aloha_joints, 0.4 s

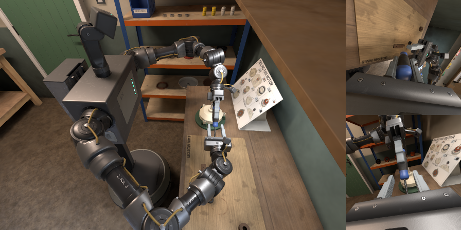R joints 72 44 -90 97 -1 37 -108, 550 -66 1010, 0 100 -1, 100 0 0, 50. L joints 94 25 -83 95 -52 18 -10, 551 -15 1035, -1 -73 -69, 1 -69 73, 29. Torso joints 681. Base. Camera 421 -573 1628, -10 68 -73, 99 10 -4
[1.645, 0.439, -1.453, 1.660, -0.916, 0.321, -0.175, 0.26, 1.260, 0.773, -1.568, 1.693, -0.010, 0.652, -1.886, 0.46, 0.681, 0.000, 0.000, 0.000]

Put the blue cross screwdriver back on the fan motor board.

[1.644, 0.440, -1.453, 1.660, -0.914, 0.321, -0.177, 0.00, 1.259, 0.739, -1.564, 1.695, -0.013, 0.615, -1.885, 0.09, 0.681, 0.000, 0.000, 0.000]
